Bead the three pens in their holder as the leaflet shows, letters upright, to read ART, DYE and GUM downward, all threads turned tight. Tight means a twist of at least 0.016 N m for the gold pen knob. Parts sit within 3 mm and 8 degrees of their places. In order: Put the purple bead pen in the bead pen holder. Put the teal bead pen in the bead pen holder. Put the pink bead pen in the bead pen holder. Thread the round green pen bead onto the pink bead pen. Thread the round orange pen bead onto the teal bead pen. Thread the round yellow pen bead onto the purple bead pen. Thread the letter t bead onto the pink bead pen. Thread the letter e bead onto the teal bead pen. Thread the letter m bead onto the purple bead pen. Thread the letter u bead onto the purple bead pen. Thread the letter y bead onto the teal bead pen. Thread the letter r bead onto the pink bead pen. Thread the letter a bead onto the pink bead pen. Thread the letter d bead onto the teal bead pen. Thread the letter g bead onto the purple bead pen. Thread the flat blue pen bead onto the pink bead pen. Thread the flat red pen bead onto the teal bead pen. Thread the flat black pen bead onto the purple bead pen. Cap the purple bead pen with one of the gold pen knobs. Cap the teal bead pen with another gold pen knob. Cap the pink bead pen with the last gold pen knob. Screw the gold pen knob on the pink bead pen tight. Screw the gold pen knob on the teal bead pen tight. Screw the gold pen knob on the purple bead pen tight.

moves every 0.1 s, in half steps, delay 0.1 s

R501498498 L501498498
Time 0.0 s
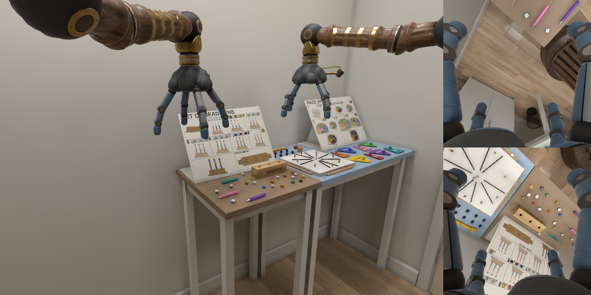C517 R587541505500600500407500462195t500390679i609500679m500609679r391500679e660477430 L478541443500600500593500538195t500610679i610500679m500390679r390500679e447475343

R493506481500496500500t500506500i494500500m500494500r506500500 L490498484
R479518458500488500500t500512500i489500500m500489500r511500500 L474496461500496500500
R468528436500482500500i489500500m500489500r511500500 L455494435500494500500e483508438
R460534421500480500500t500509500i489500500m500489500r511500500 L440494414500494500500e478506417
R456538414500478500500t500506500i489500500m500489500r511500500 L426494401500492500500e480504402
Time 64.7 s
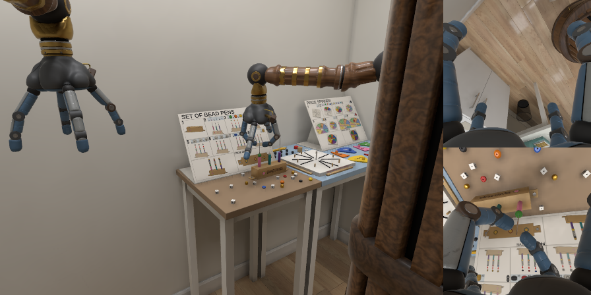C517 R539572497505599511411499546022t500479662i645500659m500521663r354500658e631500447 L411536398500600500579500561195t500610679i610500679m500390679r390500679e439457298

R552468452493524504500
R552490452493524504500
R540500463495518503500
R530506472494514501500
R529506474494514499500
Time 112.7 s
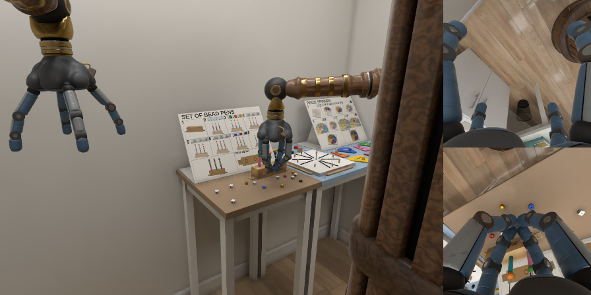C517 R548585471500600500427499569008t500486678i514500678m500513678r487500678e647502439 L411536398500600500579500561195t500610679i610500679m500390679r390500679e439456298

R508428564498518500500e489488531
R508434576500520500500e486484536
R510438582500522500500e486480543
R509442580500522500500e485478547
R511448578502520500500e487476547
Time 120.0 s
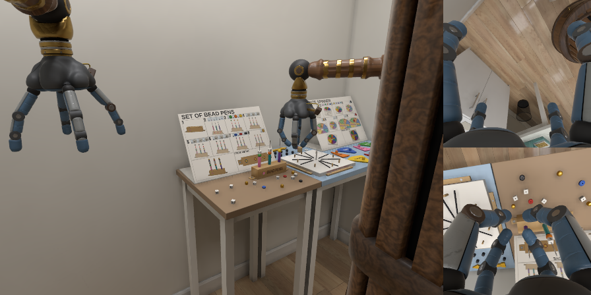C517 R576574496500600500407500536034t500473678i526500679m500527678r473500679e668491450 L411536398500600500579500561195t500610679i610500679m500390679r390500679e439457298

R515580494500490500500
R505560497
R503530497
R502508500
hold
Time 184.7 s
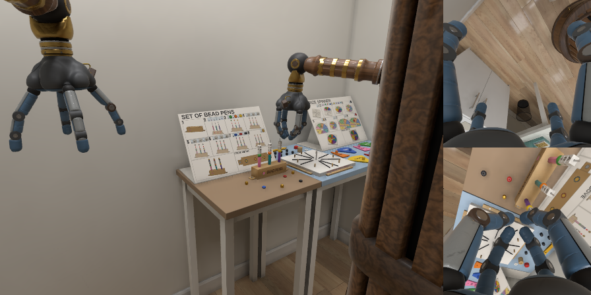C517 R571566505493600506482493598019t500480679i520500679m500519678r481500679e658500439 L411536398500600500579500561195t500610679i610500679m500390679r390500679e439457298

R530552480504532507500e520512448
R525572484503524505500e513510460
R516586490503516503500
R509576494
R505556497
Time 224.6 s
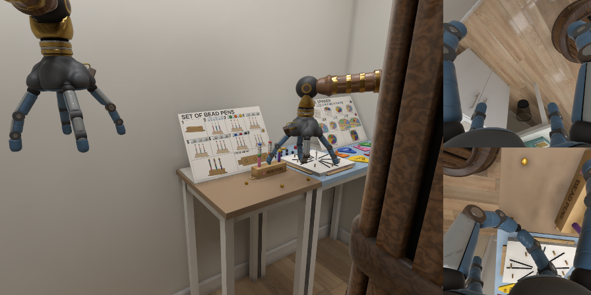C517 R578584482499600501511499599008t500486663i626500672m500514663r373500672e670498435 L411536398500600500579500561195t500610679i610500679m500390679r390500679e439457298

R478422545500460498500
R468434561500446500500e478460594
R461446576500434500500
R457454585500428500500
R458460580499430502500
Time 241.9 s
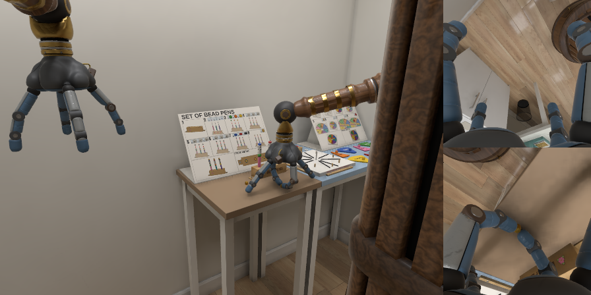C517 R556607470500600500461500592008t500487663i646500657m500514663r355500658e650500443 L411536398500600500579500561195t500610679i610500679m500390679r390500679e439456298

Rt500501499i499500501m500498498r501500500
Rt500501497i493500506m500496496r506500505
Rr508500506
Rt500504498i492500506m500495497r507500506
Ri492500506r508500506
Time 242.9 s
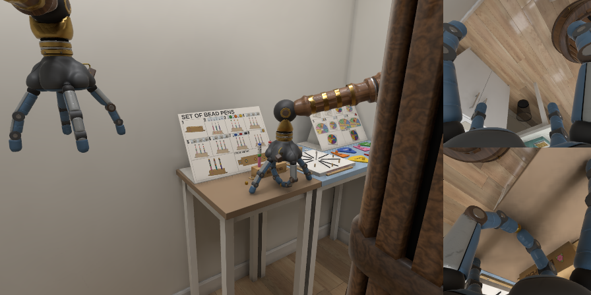C517 R556605470500600500461500592006t500488663i629500670m500514663r371500670e651500443 L411536398500600500579500561195t500610679i610500679m500390679r390500679e439457298

R504420499
R502414501
R501412504
R498416519500498500500
R495422538500494500500e495480538
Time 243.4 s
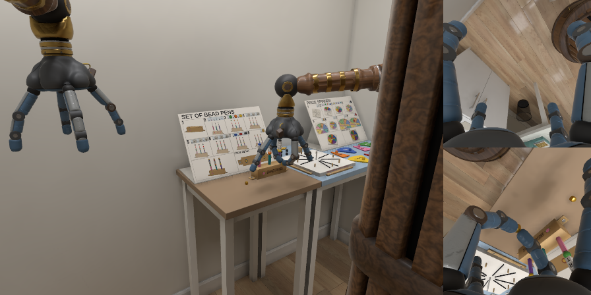C517 R556582471499600500461499592006t500488663i628500671m500514663r373500672e657497446 L411536398500600500579500561195t500610679i610500679m500390679r390500679e439456298

R490432560500490498500e484476551
R489446579500488498500e475474556
R485460590498488500500e471470559
R486466594500486500500e472464562
R488472583500488502500e475464556
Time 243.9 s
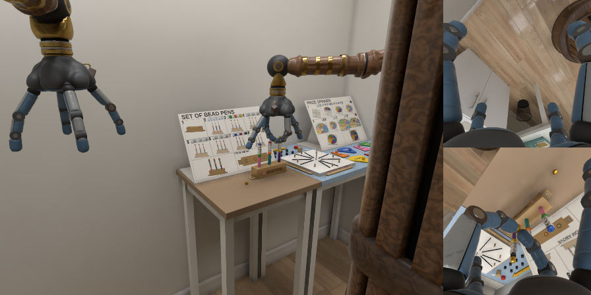C517 R553567491500600500452501588006t500488663i628500671m500514663r373500672e653490459 L411536398500600500579500561195t500610679i610500679m500390679r390500679e439457298

R492478566500490502500
R496484542
R500492516502498501500
hold
hold
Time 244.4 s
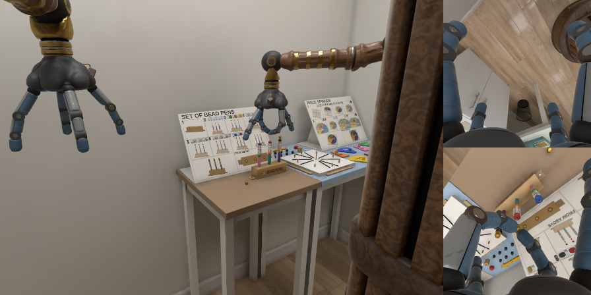C517 R550563504500600500446500584006t500488663i628500671m500514663r373500672e649484469 L411536398500600500579500561195t500610679i610500679m500390679r390500679e439456298

hold
hold
hold
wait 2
R506500499
hold
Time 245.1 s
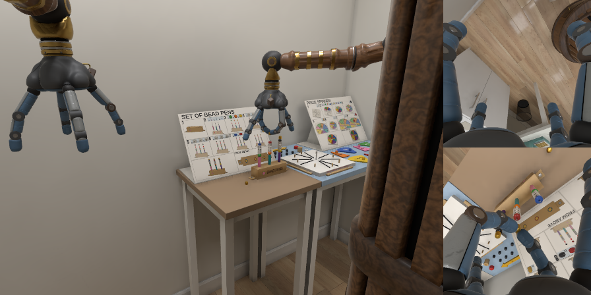C517 R550563504500600500447500584006t500488663i628500671m500514663r373500672e649484469 L411536398500600500579500561195t500610679i610500679m500390679r390500679e439456298

hold
hold
R501512498
R501524498
R501524498
R502516500
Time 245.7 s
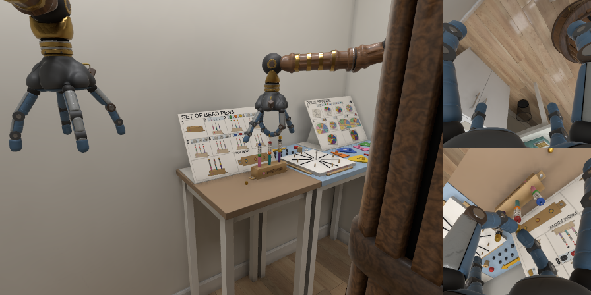C517 R551566504500600500446500584006t500488663i628500671m500514663r373500672e649485468 L411536398500600500579500561195t500610679i610500679m500390679r390500679e439456298

R502510500
R504508499
R504504499
hold
hold
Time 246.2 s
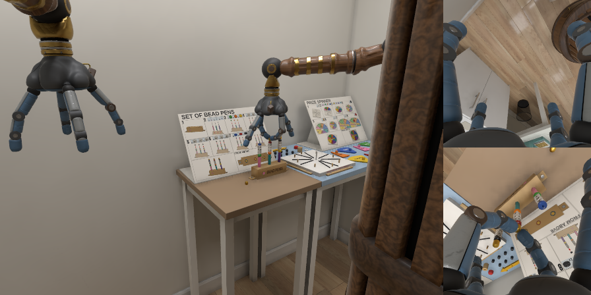C517 R551570504500600500446500584006t500488663i628500671m500514663r373500672e648486467 L411536398500600500579500561195t500610679i610500679m500390679r390500679e439456298

hold
Rt500502498m501496497
Rt500501499m500499499
Rt500499500m500501500
Rt500499500m500502500
Rt500498500m500502500
Rt500497500m500503500
Rt500493500i503500498m500505500r497500498
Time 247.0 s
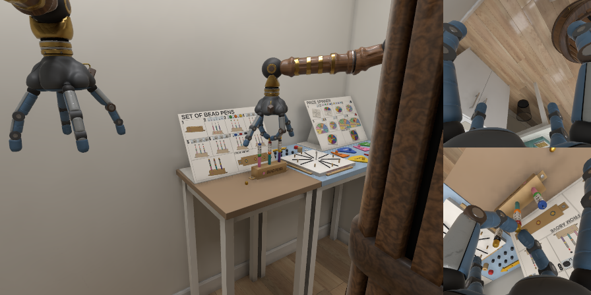C517 R551569504500600500447500584009t500487663i628500671m500516663r373500672e648486467 L411536398500600500579500561195t500610679i610500679m500390679r390500679e439456298

Ri510500493r489500493
Ri513500490r486500490
Ri513500490r487500490
Ri509500492m500500499r494500495
Ri506500495r492500493
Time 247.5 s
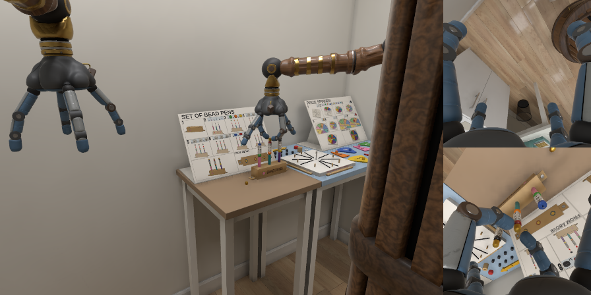C517 R551569504500600500447500584021t500480663i639500663m500520664r361500664e648486467 L411536398500600500579500561195t500610679i610500679m500390679r390500679e439456298

hold
Ri502500498r495500496
Rr497500497
R501494498
R499474494i501500500r499500499
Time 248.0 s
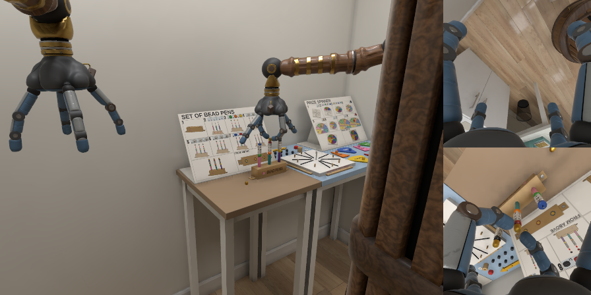C517 R551569504500600500447500584021t500480663i645500658m500520662r355500658e648486467 L411536398500600500579500561195t500610679i610500679m500390679r390500679e439456298

R491456488500502500500
R467466467500506500500e473498509
R441488444500510500500e451508500
R427502431500512500500e438516491
R429508429500514500500e437516487
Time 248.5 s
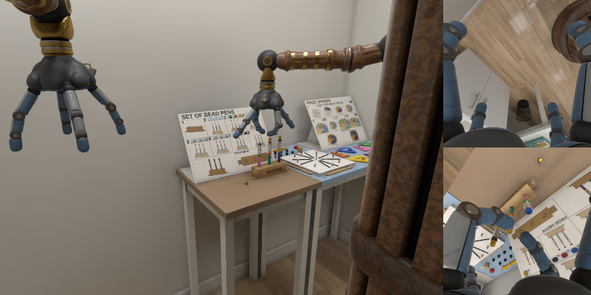C517 R543563497500600500450500587021t500480663i646500657m500520662r354500657e643486468 L411536398500600500579500561195t500610679i610500679m500390679r390500679e439456298

R434518434500514500500e438516484
R440532441500512500500e439516480
R456558455500508502500e451516477
R472580472500504502500e463516476
R488592486e474514478
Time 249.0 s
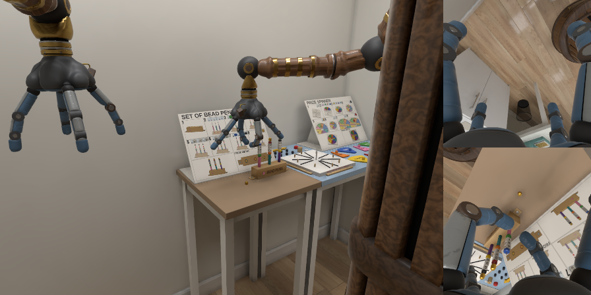C517 R525571481501600500461501592021t500480663i646500658m500520662r354500657e627491463 L411536398500600500579500561195t500610679i610500679m500390679r390500679e439456298

R499590496e479512481
R504574499e484508485
R504554501e489506488
R504528501e494502493
Re500500498
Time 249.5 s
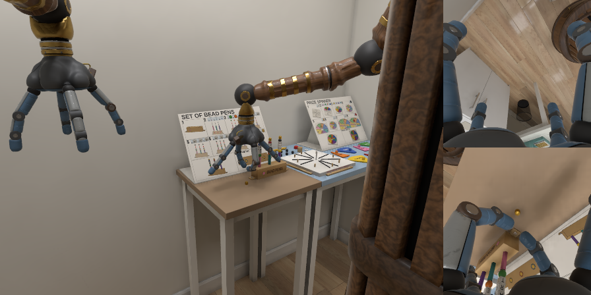C517 R523593479501600499461501592021t500480663i646500658m500520662r354500657e621493458 L411536398500600500579500561195t500610679i610500679m500390679r390500679e439457298

hold
hold
hold
hold
R500498500
hold
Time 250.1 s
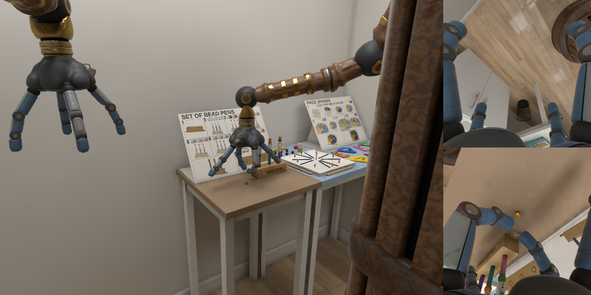C517 R523594479500600500461500592021t500480663i646500658m500520662r354500657e621494457 L411536398500600500579500561195t500610679i610500679m500390679r390500679e439457298

hold
hold
R504524499
R504546499
R503548497
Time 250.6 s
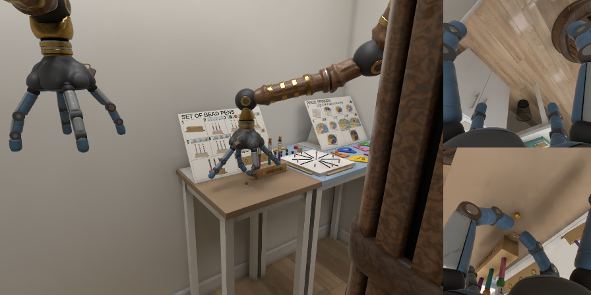C517 R523598479500600500461500592021t500480663i646500658m500520662r354500657e620494457 L411536398500600500579500561195t500610679i610500679m500390679r390500679e439457298

R504536499500502502500
R502528500
R504522499
R504512499e491496504
hold
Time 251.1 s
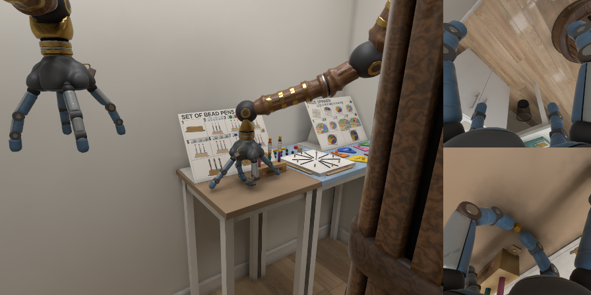C517 R523607479500600499462501593021t500480663i646500658m500520662r354500657e616495455 L411536398500600500579500561195t500610679i610500679m500390679r390500679e439457298

R502498500
Rt500504499m500498500
Rt500506499m500495500
hold
Rt500505500m500495500
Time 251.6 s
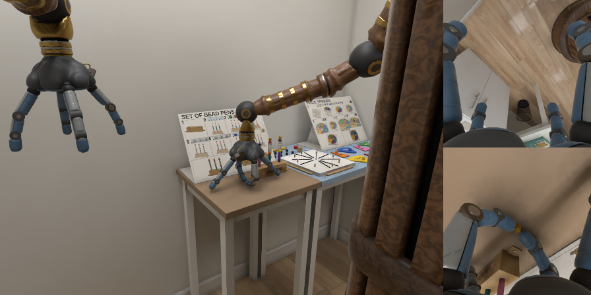C517 R523607479500600500462500593014t500484663i646500658m500517663r354500657e616494455 L411536398500600500579500561195t500610679i610500679m500390679r390500679e439457298

Rt500505500m500495500
Rm500495500
Rt500500499m500499499
Rt500501498i498500502m500497497r504500503
Ri494500505m500496496r507500506
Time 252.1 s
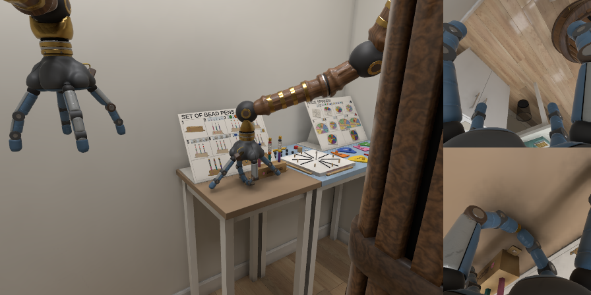C517 R523607479500600500462500593007t500487663i646500658m500514663r354500657e616494455 L411536398500600500579500561195t500610679i610500679m500390679r390500679e439457298

Rt500503498i492500506r508500506
Ri493500506r508500506
Ri492500506m500497498r508500506
Ri492500506r508500505
R502494500i496500503r508500505
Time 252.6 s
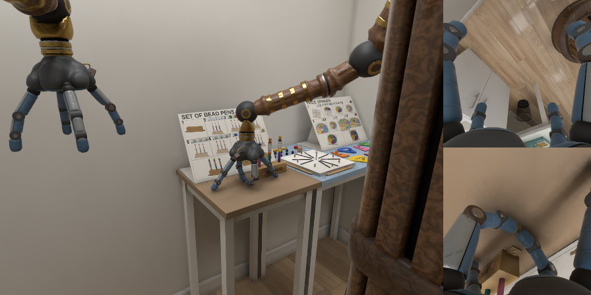C517 R523607479500600500462500593006t500488662i636500666m500513662r365500666e616494455 L411536398500600500579500561195t500610679i610500679m500390679r390500679e439457298

R502470500i497500502r507500504
R502442500
R504422499e524492515
R504412499e522490521
R502410500i498500501e517488520
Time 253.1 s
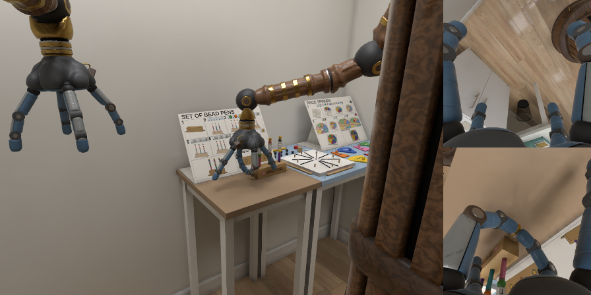C517 R523594479499600500462500593006t500488662i631500669m500513662r373500671e621494457 L411536398500600500579500561195t500610679i610500679m500390679r390500679e439456298

R501410498e511488520
R502410500e508484523
R504410501500498498500i498500501e506484525
R507410502500496498500e504482526
R513412511500494498500i497500501e507478529
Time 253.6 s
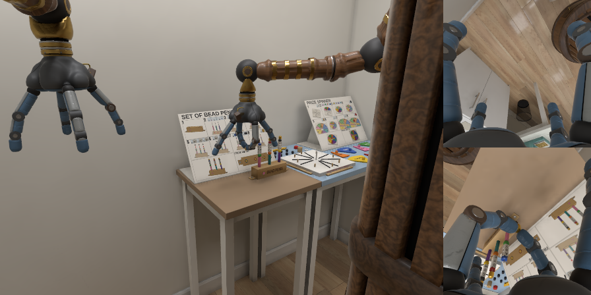C517 R523569479499600500461499592006t500488662i628500671m500513662r373500671e627491462 L411536398500600500579500561195t500610679i610500679m500390679r390500679e439457298

R531432534500484498500e519474536
R545460551498470499500e532470539
R555492563498464500500e539470534
R557514564500466500500e538474528
R547528548500474498500
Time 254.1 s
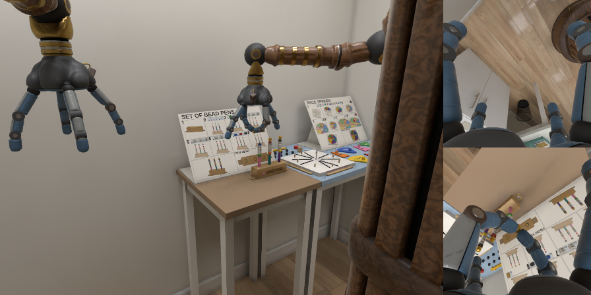C517 R533558491499600500441499581006t500488662i626500672m500513662r373500671e635485470 L411536398500600500579500561195t500610679i610500679m500390679r390500679e439456298

R530530530500482498500
R514518513
hold
hold
hold
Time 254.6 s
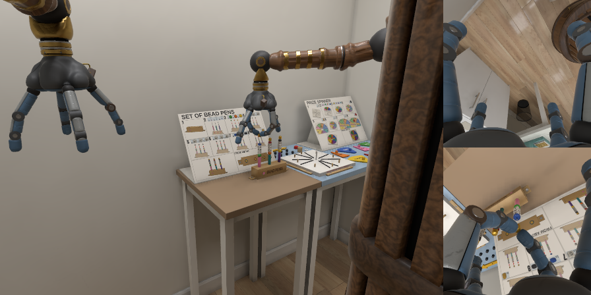C517 R538563497500600500433500574006t500488662i626500672m500513662r373500671e640483472 L411536398500600500579500561195t500610679i610500679m500390679r390500679e439457298

hold
R504514499
R502526500
R501524498
R503516497
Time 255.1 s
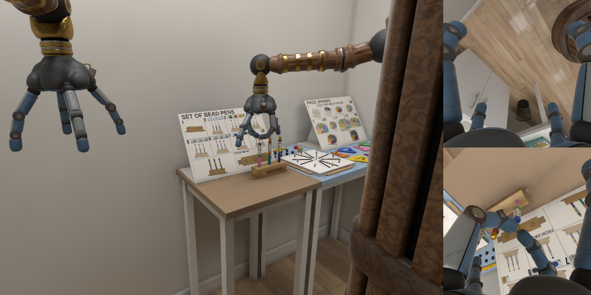C517 R539567497500600500433500574006t500488662i626500672m500513662r373500671e639484471 L411536398500600500579500561195t500610679i610500679m500390679r390500679e439457298

R503510497
R502508500
R502504500
hold
hold
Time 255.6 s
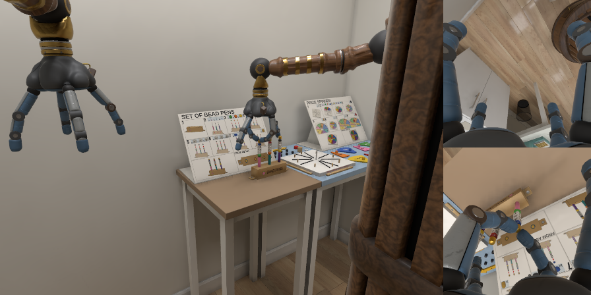C517 R538570497500600500433500574006t500488662i626500672m500513662r373500671e638485470 L411536398500600500579500561195t500610679i610500679m500390679r390500679e439457298

Rt500501499m500498499
Rt500500499m500499500
Rt500499500m500501500
Rt500498500m500502500
Rt500497500m500503500
Rt500497500m500503500
Rt500495500i508500495m500505500r492500495
Ri512500492r488500492
Rt500497500i513500491r487500491
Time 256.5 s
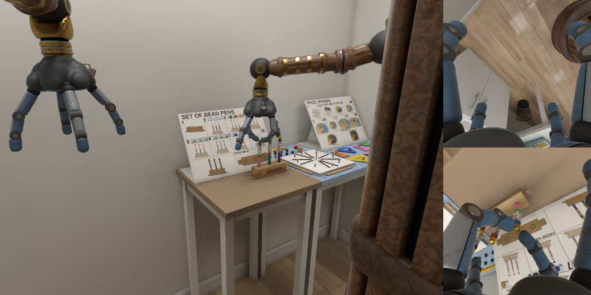C517 R538570497500600500433500574016t500482662i629500670m500518662r370500669e639485470 L411536398500600500579500561195t500610679i610500679m500390679r390500679e439457298

Ri510500493r489500492
Ri507500495r492500494
Ri506500496r494500495
Ri505500496
hold
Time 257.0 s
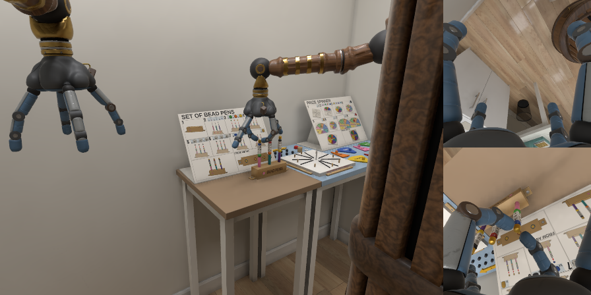C517 R538570497500600500433500574020t500480662i644500659m500520663r356500659e638485470 L411536398500600500579500561195t500610679i610500679m500390679r390500679e439457298

hold
R504472499i503500497
R504448499e506484517
R504442499
R501452498
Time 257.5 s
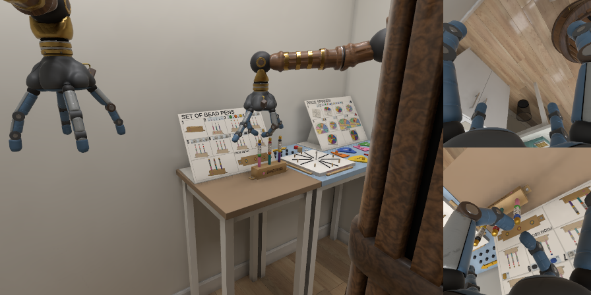C517 R539563497500600500433500574020t500480662i643500660m500520663r354500658e640483472 L411536398500600500579500561195t500610679i610500679m500390679r390500679e439457298

R502472500
R502490500
hold
hold
Rt500496503i502500498m500504503r501500501
Rt500477514i493500505m500523514r510500508
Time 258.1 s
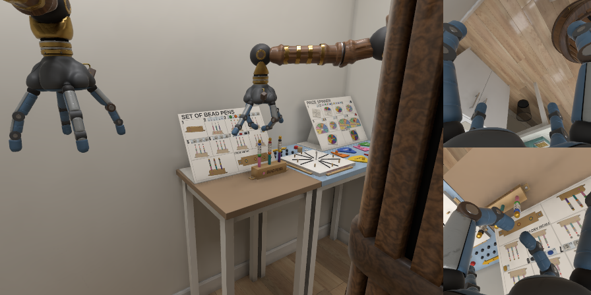C517 R538558497500600500433500574020t500480662i644500660m500520663r354500658e640482473 L411536398500600500579500561195t500610679i610500679m500390679r390500679e439457298

Rt500446521i480500513m500549520r522500516
Rt500431516i476500515m500571515r531500519
Rt500435503i476500511m500565504r527500515
Rt500459495i487500504m500547496
Rr508500503
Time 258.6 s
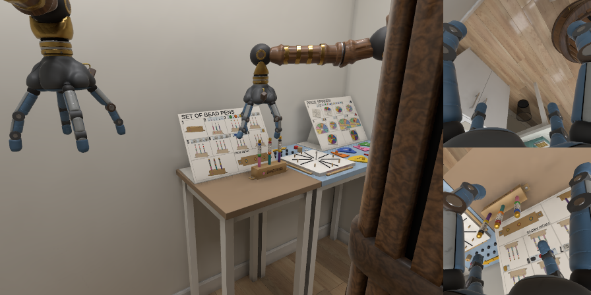C517 R538558497500600500433500574157t500410684i616500679m500586684r382500676e640482473 L411536398500600500579500561195t500610679i610500679m500390679r390500679e439457298

hold
hold
hold
R504496499t500510500i494500500m500495500r505500500
Rt500514500i489500500m500489500r511500500
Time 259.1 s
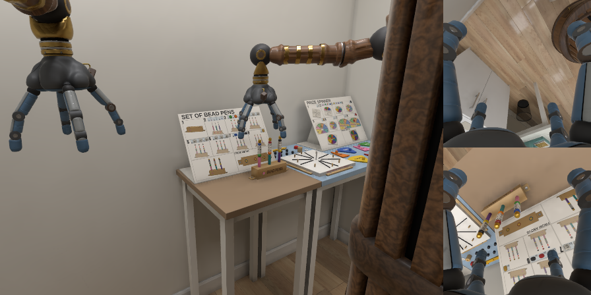C517 R538558497500600500433500574195t500390679i610500679m500610679r391500679e640482473 L411536398500600500579500561195t500610679i610500679m500390679r390500679e439457298

R502496500i488500500m500488500r511500500
Rt500507500i489500500m500489500r510500500
Rt500505500i489500499m500489499r510500499
Rt500504500i489500499m500489499r510500499
Rt500505500i489500500m500489500r510500500
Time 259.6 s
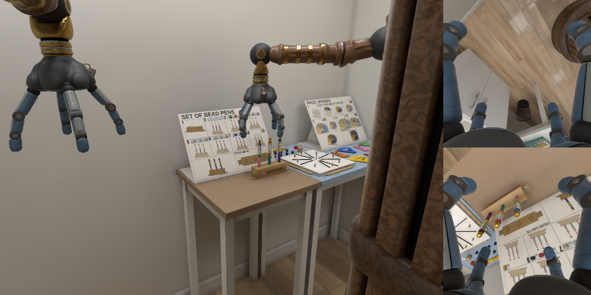C517 R538557497500600500433500574168t500406679i593500679m500594679r406500679e640481473 L411536398500600500579500561195t500610679i610500679m500390679r390500679e439457298

Rt500506500i487500500m500488500r512500500
Rt500507500i487500500m500487500r512500500
Rt500508500i488500500m500488500r511500500
Rt500509500i487500500m500488500r512500500e495512487
Rt500509500i488500500m500488500r512500500e491526471
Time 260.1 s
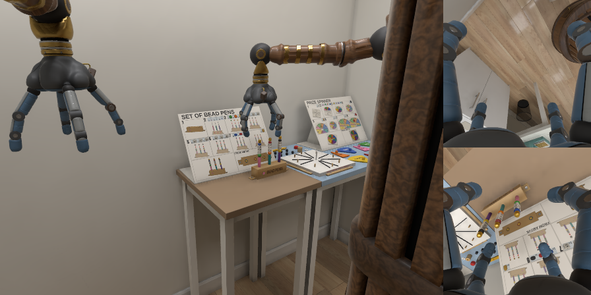C517 R538557497500600500433500574140t500416679i575500678m500575679r423500679e640481473 L411536398500600500579500561195t500610679i610500679m500390679r390500679e439457298

Rt500509500i488500500m500488500r512500500e490528467
Rt500509500i488500500m500488500r512500500e490520476
Rt500510500i488500500m500488500r512500500
Rt500512500i488500500m500488500r512500500
Rt500512500i488500500m500488500r512500500
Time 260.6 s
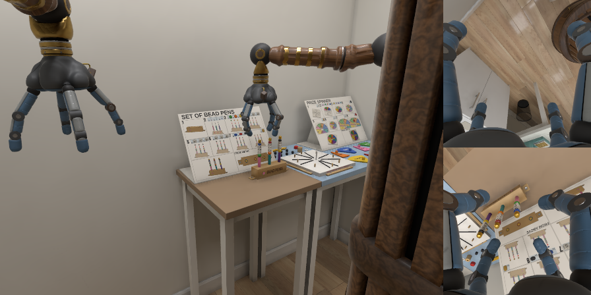C517 R538557497500600500433500574109t500430679i557500679m500558679r440500679e639487467 L411536398500600500579500561195t500610679i610500679m500390679r390500679e439456298

Rt500512500i488500500m500488500r512500500
R503498497t500512500i488500500m500488500r512500500
Rt500512500i488500500m500488500r513500500
Rt500512500i488500500m500488500r513500500
Rt500512500i488500500m500488500r513500500
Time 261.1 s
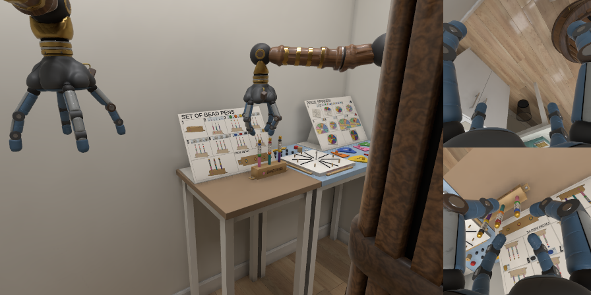C517 R539557497500600500433500574072t500449679i540500679m500541679r458500679e639487467 L411536398500600500579500561195t500610679i610500679m500390679r390500679e439456298

Rt500512500i488500500m500488500r513500500
Rt500512500i488500500m500487500r513500500
Rt500512500i494500500m500494500r507500500
Rt500512500i495500500m500494500r506500500
Rt500504500i497500499m500497499r503500499
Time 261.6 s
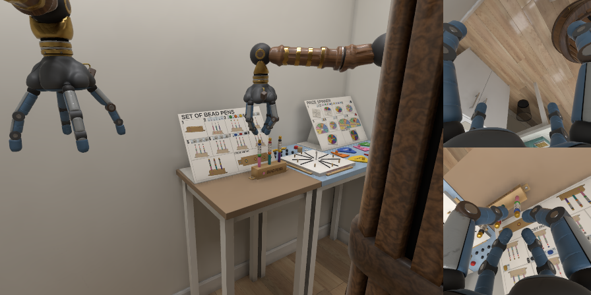C517 R539557497500600500433500574037t500468679i524500679m500524679r475500680e639487467 L411536398500600500579500561195t500610679i610500679m500390679r390500679e439456298

Rt500503498i492500497m500491497r509500497
Rt500504500i499500500m500499500r501500500
Rt500504499i497500499m500497499r504500498
Rt500506498i494500497m500494497r507500497
Rt500502501i502500501m500502501r498500501
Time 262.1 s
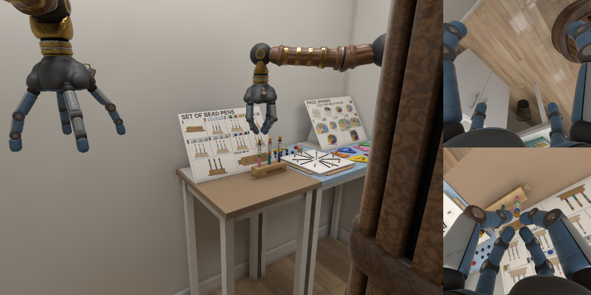C517 R539557497500600500433500574023t500476679i519500678m500519678r481500678e639487467 L411536398500600500579500561195t500610679i610500679m500390679r390500679e439456298

Rt500501499i499500499m500499499r501500499
Rt500498501i505500502m500505502r494500502
Rt500500501
Rt500500501
R502498500500498502500
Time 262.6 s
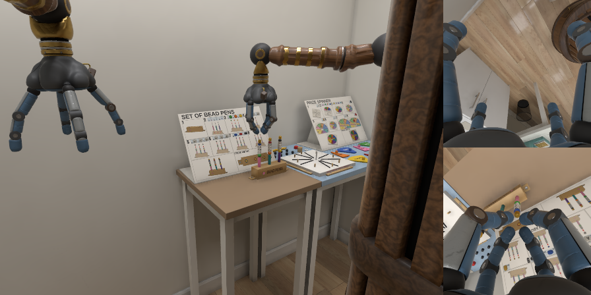C517 R539557497500600500433500574022t500478678i520500678m500519678r480500678e639487467 L411536398500600500579500561195t500610679i610500679m500390679r390500679e439456298

R502492500500480502500
R504484499500458500500
R504486499500440500500
R501494498498426500500e505460544
R502500500498420500500
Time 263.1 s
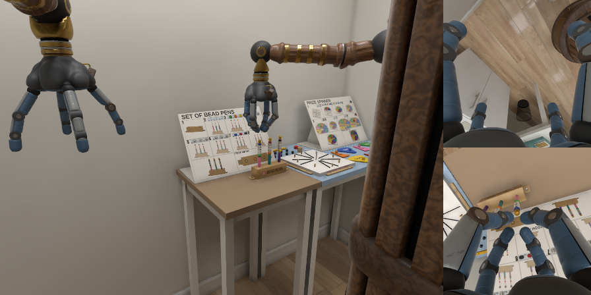C517 R538555497500600500415500552022t500479679i521500678m500520678r479500678e640483471 L411536398500600500579500561195t500610679i610500679m500390679r390500679e439456298

R504502501500418500500
R503502497500418500500
R503502497498418500500e497456538
R502502500498420500500
R502502500500420500500
